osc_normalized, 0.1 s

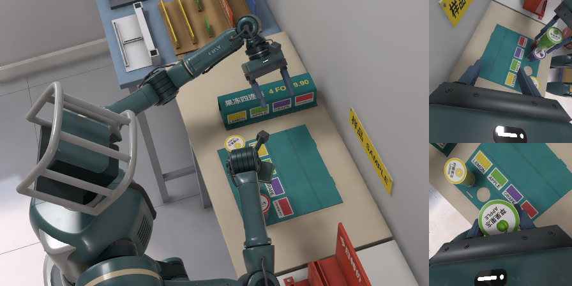R 445 94 102, 21 34 -92, 84 -54 -1, 57. L 571 274 173, 12 -70 -71, -99 -17 1, 76. Base. Camera 195 -874 1594, 10 60 -80, 95 -29 -10

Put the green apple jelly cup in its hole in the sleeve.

[-0.017, 0.138, -0.014, -0.007, -0.006, 0.072, -0.02, 0.000, 0.000, 0.000, 0.000, 0.000, 0.000, -0.38, 0.000, 0.000, 0.000]
